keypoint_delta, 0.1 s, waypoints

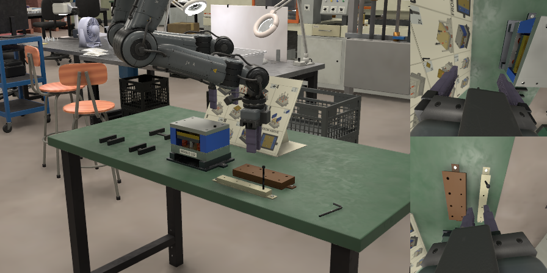R 133 488 1510, -1 100 0, -45 0 -89, 24. L 61 452 1930, 0 100 0, -78 0 -63, 94. Base. Camera 622, -1 29 96, 100 2 0

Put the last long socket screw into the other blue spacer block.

R510503479498500500504500497 L500500500 B500500500
